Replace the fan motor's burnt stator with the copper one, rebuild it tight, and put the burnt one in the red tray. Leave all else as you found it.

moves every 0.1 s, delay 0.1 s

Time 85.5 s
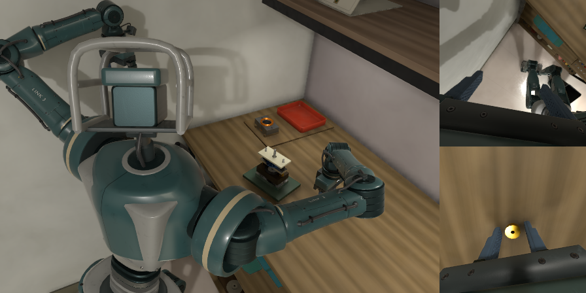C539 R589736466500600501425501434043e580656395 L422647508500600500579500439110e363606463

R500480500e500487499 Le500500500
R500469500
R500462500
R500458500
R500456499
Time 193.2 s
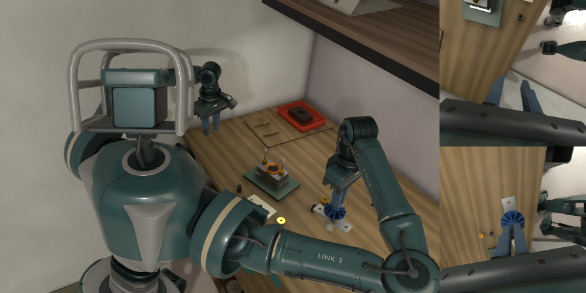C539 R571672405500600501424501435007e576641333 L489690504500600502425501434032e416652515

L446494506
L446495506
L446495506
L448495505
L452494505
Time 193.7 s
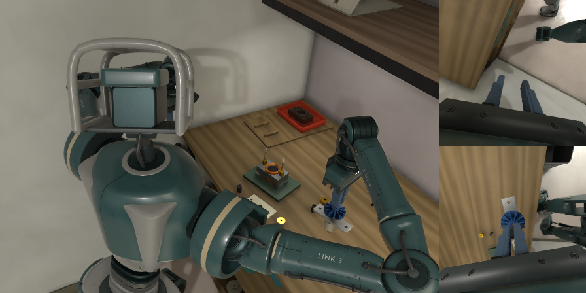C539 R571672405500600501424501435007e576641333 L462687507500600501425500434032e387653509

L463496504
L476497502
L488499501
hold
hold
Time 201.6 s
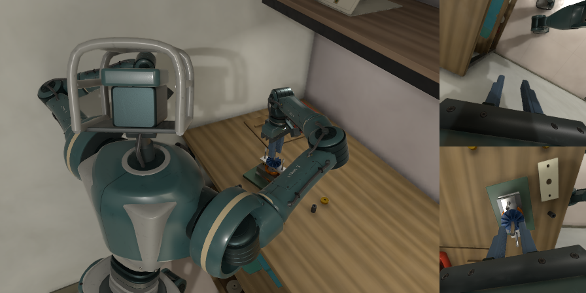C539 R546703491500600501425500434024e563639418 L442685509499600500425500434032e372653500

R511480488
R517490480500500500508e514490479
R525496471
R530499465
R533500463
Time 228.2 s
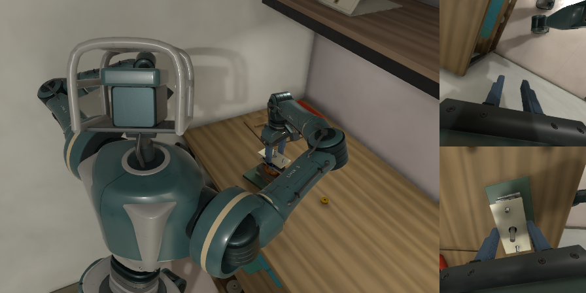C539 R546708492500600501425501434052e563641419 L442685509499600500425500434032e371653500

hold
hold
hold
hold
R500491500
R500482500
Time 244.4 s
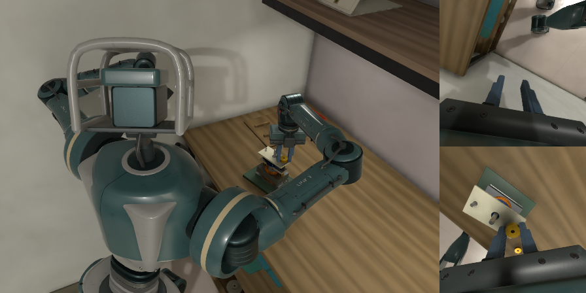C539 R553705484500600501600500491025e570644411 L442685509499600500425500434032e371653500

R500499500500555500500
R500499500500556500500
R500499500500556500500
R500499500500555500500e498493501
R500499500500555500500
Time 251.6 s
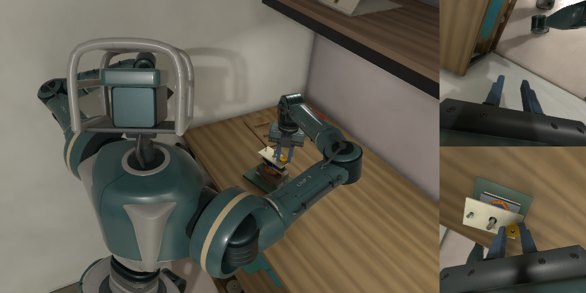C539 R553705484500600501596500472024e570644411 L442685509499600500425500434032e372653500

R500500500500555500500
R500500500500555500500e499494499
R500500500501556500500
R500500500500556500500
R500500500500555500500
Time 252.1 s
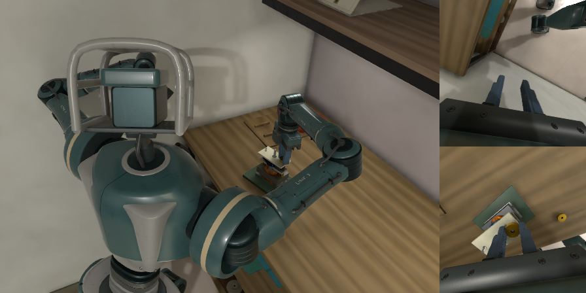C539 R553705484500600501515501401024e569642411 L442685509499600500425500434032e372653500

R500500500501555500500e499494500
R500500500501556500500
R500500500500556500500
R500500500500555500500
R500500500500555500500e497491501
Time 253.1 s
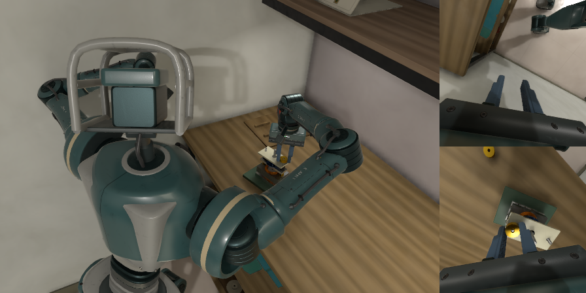C539 R553705484500600501406499534024e567636411 L442685509499600500425500434032e372653500

R500500500500555500500
R500500500500555500500e495490502
R500500500500555500500
R500500500500556500500
R500500500500556500500
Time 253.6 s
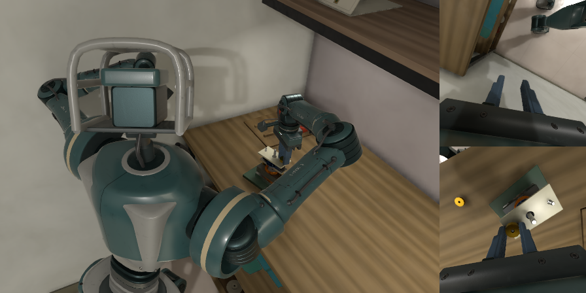C539 R553705484500600501481499598024e565632412 L442685509499600500425500434032e372653500

R500500500500555500500
R500500500500555500500
R500500500500555500500
R500500500500543500510
R501500500500521500509
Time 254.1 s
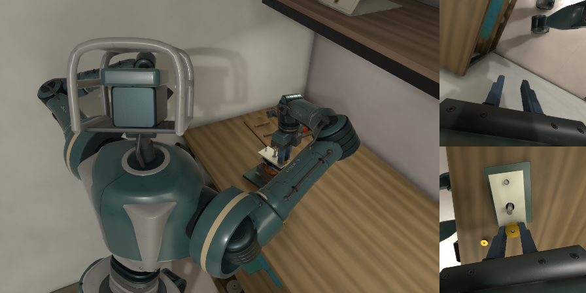C539 R553705484500600501575499567024e563627413 L442685509499600500425500434032e372653500

R501500500500506500500
hold
R500499500500487500500
R500499500500465500500e502503500
R500500500500450500500
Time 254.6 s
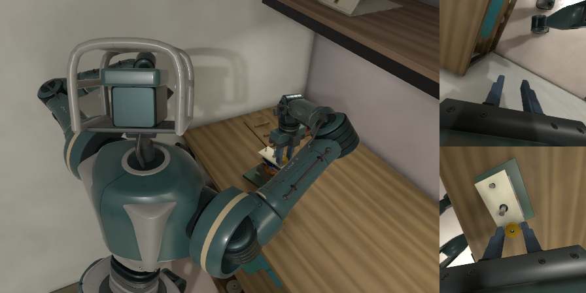C539 R553705484500600501582500557033e563627413 L442685509499600500425500434032e372653500

R500501500500445500500
R500501500500445500500
R500500500500445500500
R500500500500445500500
R500500500500444499500
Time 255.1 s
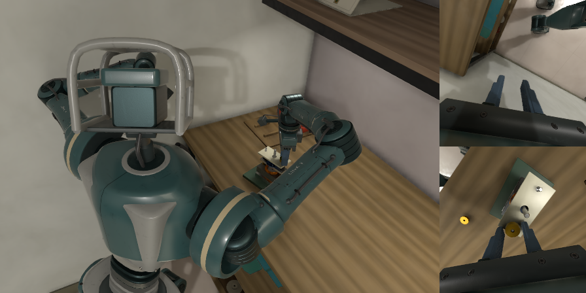C539 R553705484499600501498499600033e565631412 L442685509499600500425500434032e372653500

R500500500500444499500
R499500500500445500500
R499500500500445500500e502504499
R500500500500445500500
R500500500500445500500
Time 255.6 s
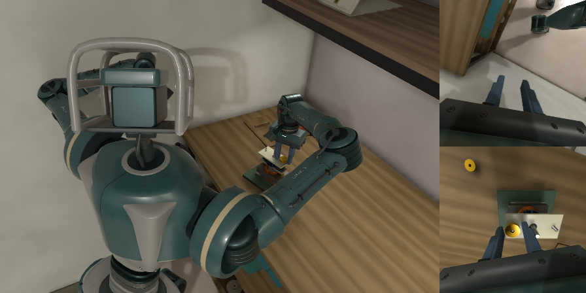C539 R553705484500600501413500549033e567635411 L442685509499600500425500434032e371653500

R501500500500445500500
R500500500500444500500
R500500500499444500500
R500501500499445500500
R500500500500445500500e501503500
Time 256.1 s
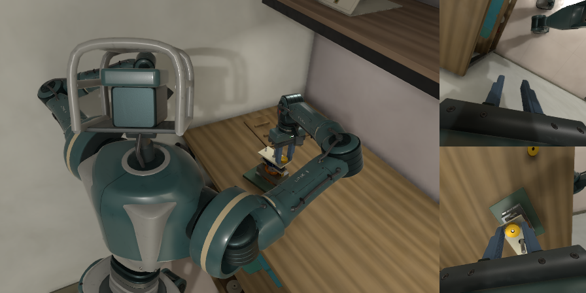C539 R553705484500600501414500450033e569639411 L442685509499600500425500434032e372653500

R500500500500444500500
R500500500500444500500
R500501500500445500500
R500500500500445500500
R500500500500445500500
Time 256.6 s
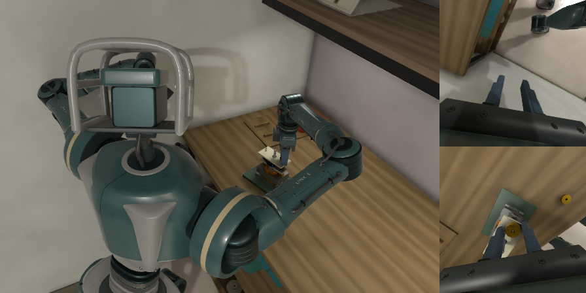C539 R553705484500600501499501400033e569642411 L442685509499600500425500434032e372653500

R500500500500445500500e500501501
R500500500500445500500
R500499501500444500500
R500500500500444500500
R500500500499445500500
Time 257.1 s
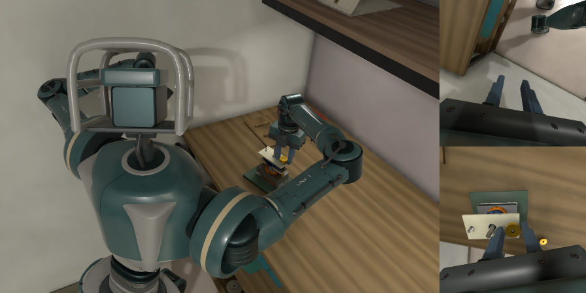C539 R553705484500600501586501448033e570644410 L442685509499600500425500434032e371653500

R500500500500457499500
R500500500500479500500
R500500500500495500500
R500500500
hold
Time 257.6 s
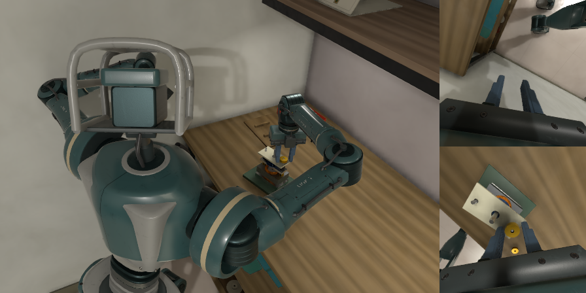C539 R553705484500600501600500506033e570646411 L442685509499600500425500434032e371653500

hold
R500500500500500500487
hold
hold
hold
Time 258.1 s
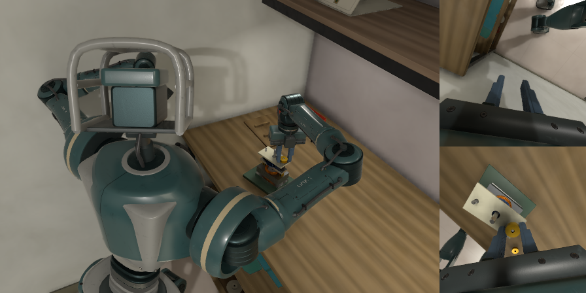C539 R553705484500600501600500506026e570645410 L442685509499600500425500434032e371653500

R500500500500512500491
R500500500500534500500
R500500500500550500500e499495500
R500500500500555500500
R500500500500555500500
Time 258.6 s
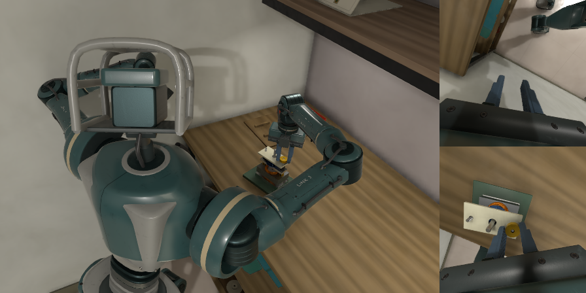C539 R553705484500600501589500454025e570645411 L442685509499600500425500434032e371653500

R500500500500555500500
R500500500500556500500e499494499
R500500500500556500500
R500500500500555500500
R500500500501555500500
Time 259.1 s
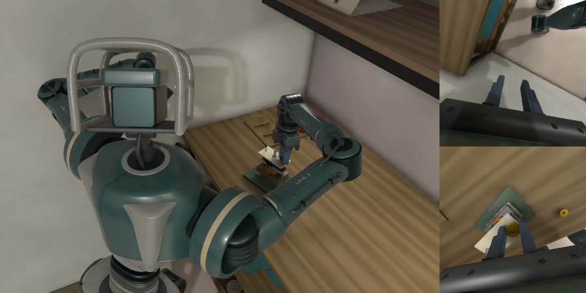C539 R553705484500600501505501400025e569642411 L442685509499600500425500434032e372653500

R500500500501556500500
R500500500500556500500e498492500
R500500500501555500500
R500500500501555500500
R500500500500555500500
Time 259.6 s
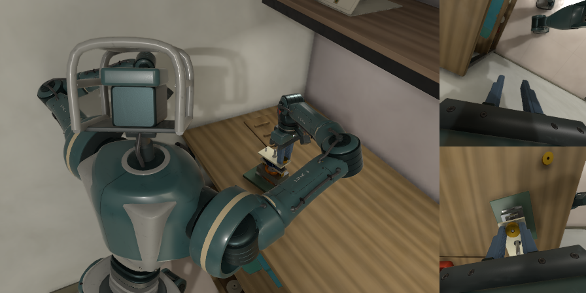C539 R553705484500600501423500436025e569639411 L442685509499600500425500434032e371653500

R500500500500555499500
R500500500500556499500
R500500500500556500500e496490501
R500500500500555500500
R500500500500555499500
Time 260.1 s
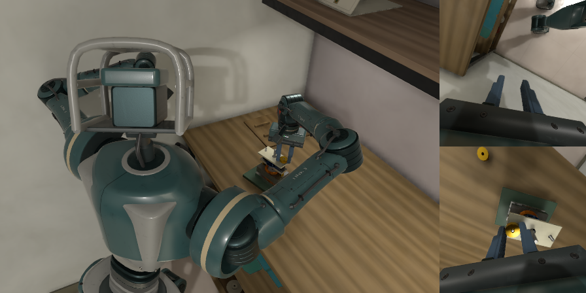C539 R553705484499600501410499543025e568636411 L442685509499600500425500434032e371653500

R500500500500555500500
R500500500500556500500
R500500500500556500500
R500500500500555500500
R500500500500555500500
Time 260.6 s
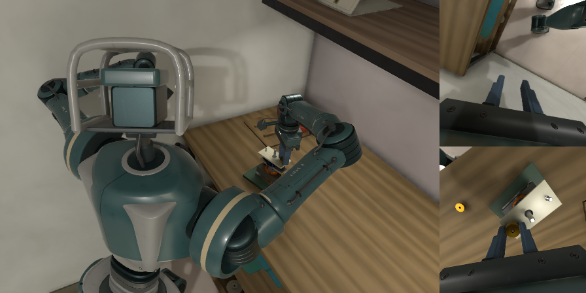C539 R553705484500600501491499600025e566632412 L442685509499600500425500434032e371653500

R500500500500555500500e493488502
R501500500500556500500
R501500500500556500500
R501500500500543500510
R500500500500521500508
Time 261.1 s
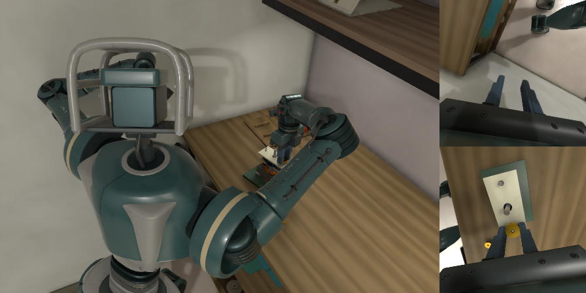C539 R553705484500600501580500560025e563627413 L442685509499600500425500434032e371653500

hold
R500500500
R500500500500487500500
R500500500500466500500
R500500500500450500500
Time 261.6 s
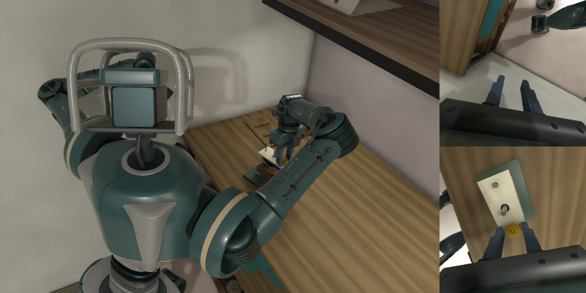C539 R553705484500600501578499563033e562627413 L442685509499600500425500434032e372653500

R500500500500445500500
R500500500500445500500
R500501500500445499500
R500500500500445499500
R500500500500445500500
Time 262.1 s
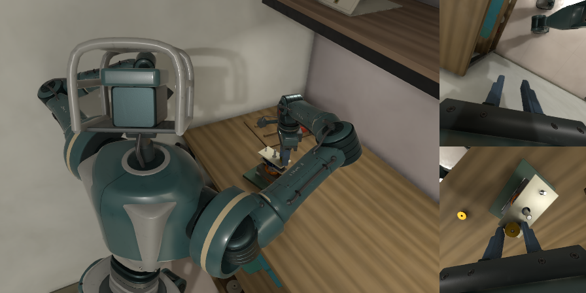C539 R553705484500600501487499599033e565632412 L442685509499600500425500434032e372653500

R500500500500445500500
R500500500500445500500
R500500500500445500500e502504499
R500500500500446500500
R500500500500446500500
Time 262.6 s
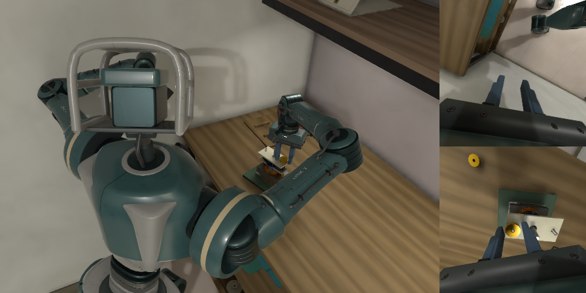C539 R553705484500600501409499540033e567636411 L442685509499600500425500434032e371653500

R500500500500445500500
R500500500500445500500
R500501500500445499500
R500500500500445500500
R500500500499445500500e500503501
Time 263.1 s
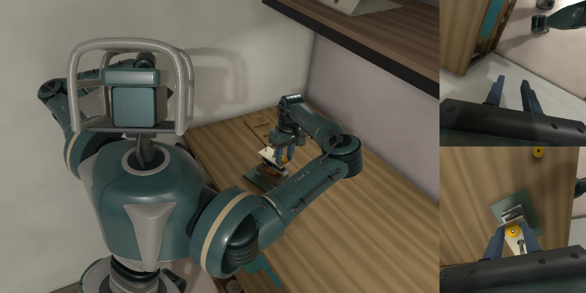C539 R553705484500600501418501443033e569640411 L442685509499600500425500434032e371653500

R500500500499445500500
R499500501500445500500
R500500500500445500500
R500500500500445500500
R500500500500445500500
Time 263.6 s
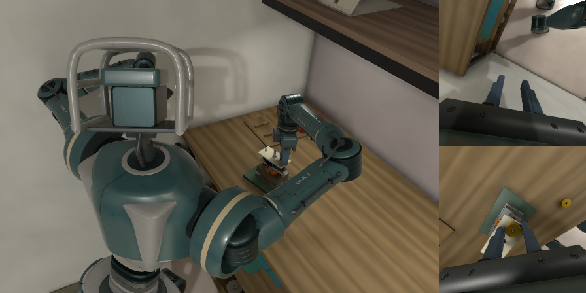C539 R553705484500600501507501400033e569642411 L442685509499600500425500434032e371653500

R500500500500445500500
R500500500500445500500e500500500
R500500500500445500500
R500500500500445500500
R500500500500445500500
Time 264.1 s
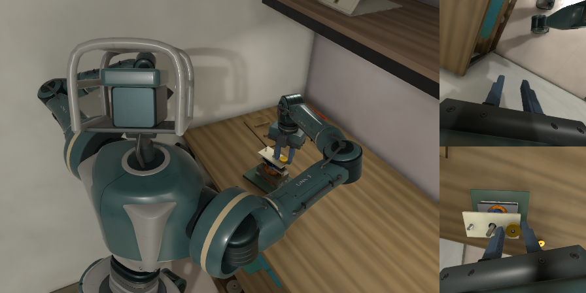C539 R553705484500600501584501445033e570644411 L442685509499600500425500434032e372653500

R500501500500457500500
R500500500500479499500
hold
hold
hold
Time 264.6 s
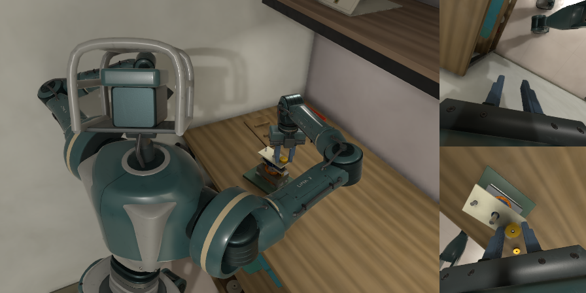C539 R553705484500600501600500502033e570645410 L442685509499600500425500434032e372653500

R500500500500500500482
hold
hold
hold
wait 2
R500500500500512501500
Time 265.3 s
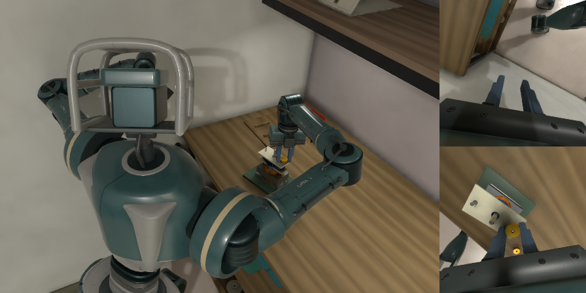C539 R553705484500600501600500502026e570645411 L442685509499600500425500434032e372653500

R500500500500534501500
R500500500500549501500
R500500500500553501500e499494500
R500500500500553501500
R500500500501553501500
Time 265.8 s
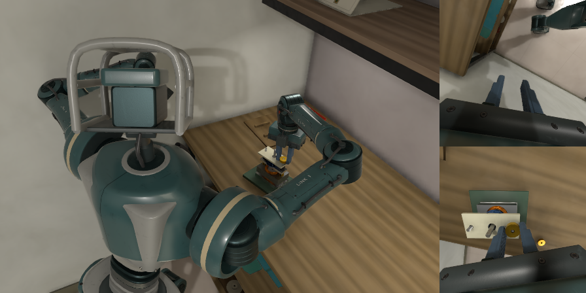C539 R553705484500600501576500435026e570644411 L442685509499600500425500434032e372653500

R500500500501554500500
R500500500501554500500
R500500500501554500500
R500500500501554500500
R500500500501553500500e499493499
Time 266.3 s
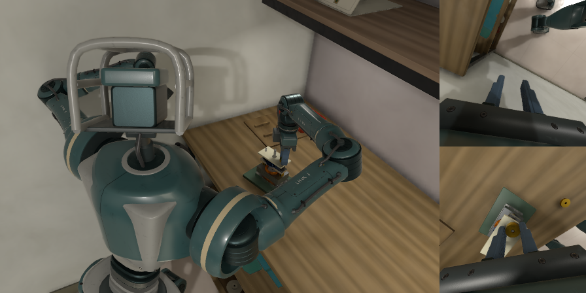C539 R553705484500600500486500401026e569642411 L442685509499600500425500434032e371653500

R500500500501553500500
R500500500501554499500
R500500500501554499500
R500500500501553499500
R500500500501553499500e498492500
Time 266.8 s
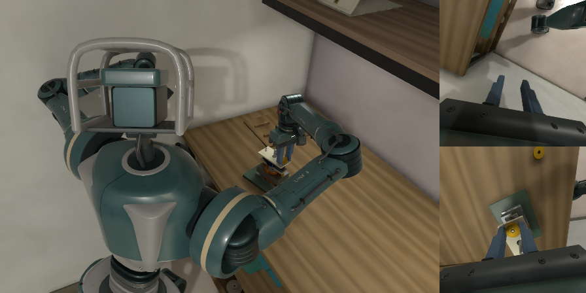C539 R553705484499600500409499458026e569640411 L442685509499600500425500434032e372653500

R500500500501548499500
R500500500500538499500
R500500500500531499500
R500500500500528499500
R500500500500528499500
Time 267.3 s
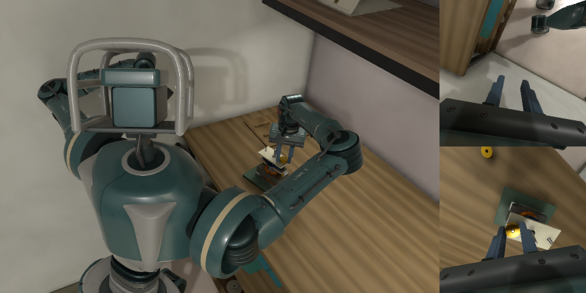C539 R553705484499600501405499531026e568637411 L442685509499600500425500434032e372653500

R500500500500528499500
R500500500500524499500
R500500500500517499500
R500500500499513499500
R500500500500495500500
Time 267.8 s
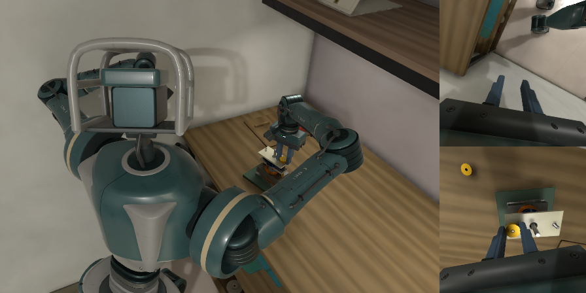C539 R553705484500600502425499566026e568636411 L442685509499600500425500434032e372653500

hold
hold
hold
hold
R500500500500499500517
hold
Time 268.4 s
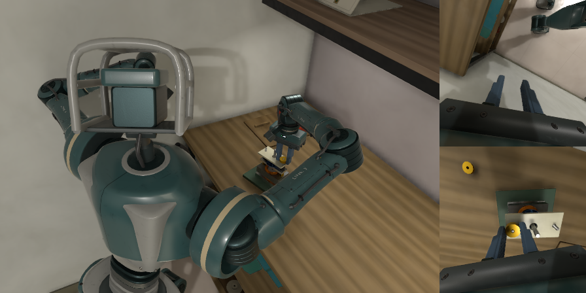C539 R553705484500600502421499562026e568636411 L442685509499600500425500434032e372653500

hold
hold
hold
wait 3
R500491500
R500482499
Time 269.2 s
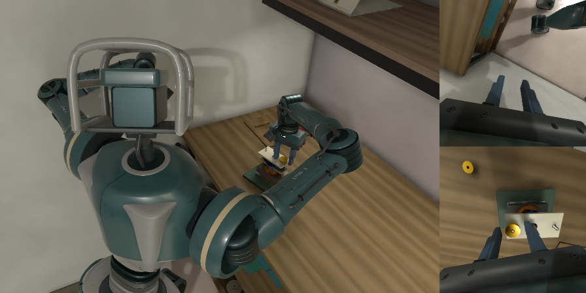C539 R553705484500600501421499561043e568636411 L442685509499600500425500434032e372653500

R500476497500499500500
R499476493500496500500
R498483486500486500500
R497491477500476500500
R497497467499466500500
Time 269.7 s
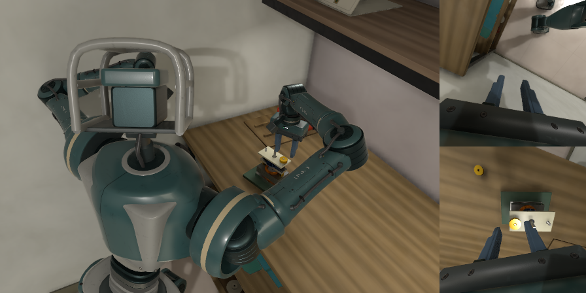C539 R552695481500600502415499553043e569631407 L442685509499600500425500434032e372653500

R496499460499459500500
R495501456500456500500e517500463
R495501456500456500500e515501463
R495504459499456501500e513505466
R496508464499458500500
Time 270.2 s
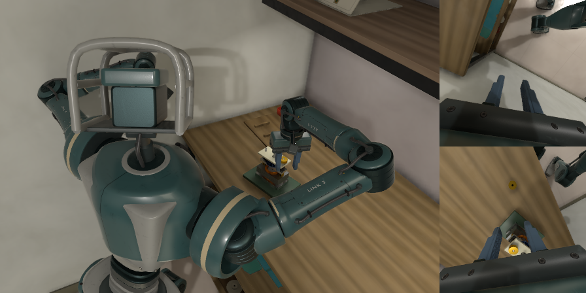C539 R550694459500600502402500482043e577631389 L442685509499600500425500434032e372653500

R496516470500467500500
R497524476500477500500
R498536484499487500500
R499545492
R500547497
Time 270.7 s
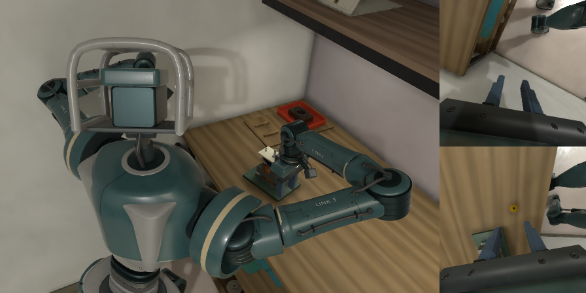C539 R548705445500600501425501434043e582638378 L442685508499600500425500434032e371653500

R500543499e501516508
R500533500
R499522500
R500511500
hold
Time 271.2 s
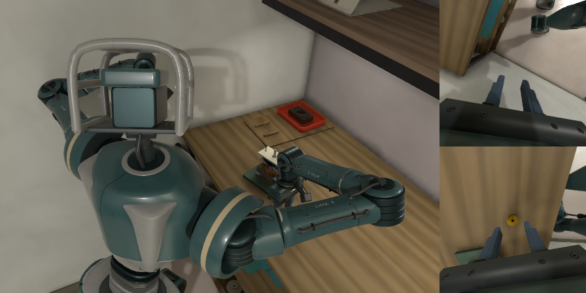C539 R548725444500600501425501433043e583646381 L442685509499600500425500434032e372653500

hold
hold
hold
R500509500
R500519500
R500522499
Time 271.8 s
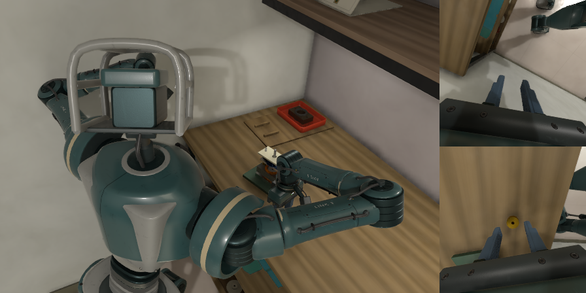C539 R548729444500600501425501434043e583647382 L442685509499600500425500434032e372653500

R500519499
R500512500
hold
hold
R500500500500500501477
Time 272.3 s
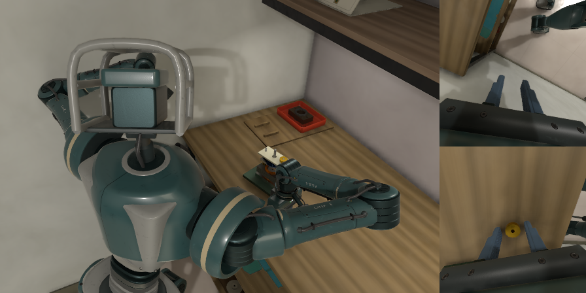C539 R548735444500600501425501434043e583652383 L442685509499600500425500434032e372653500

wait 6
R500500500500500500490
hold
hold
hold
hold
R500490500
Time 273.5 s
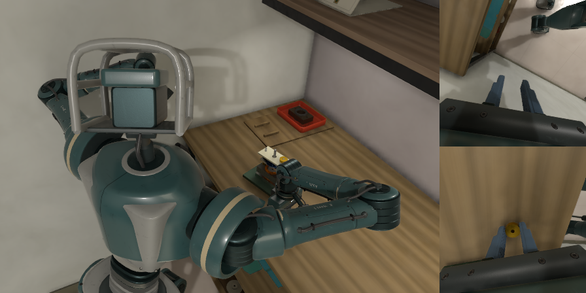C539 R548736444499600501425500434026e583652383 L442685509499600500425500434032e372653500

R500479500
R500468500
R500460499e499478492
R500456500
R500455500
